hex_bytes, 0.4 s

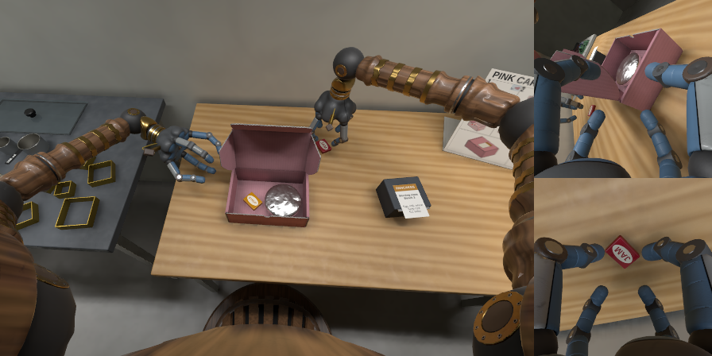R 220 724 615, 0 100 0, -44 0 90, 75, tips 0 -48 179, 48 0 179, 0 47 179, -47 0 179. L -182 683 450, 87 23 -44, -48 15 -86, 88, tips 0 54 179, 54 0 178, 0 -54 179, -53 0 178. Base. Camera 807, 0 86 51, 100 0 0

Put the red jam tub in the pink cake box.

7F7826A8F7F77F97D7A9480084E8007B78008018007AA8018558008018008008008008008008D5800800800800800800800800800800800800800800800
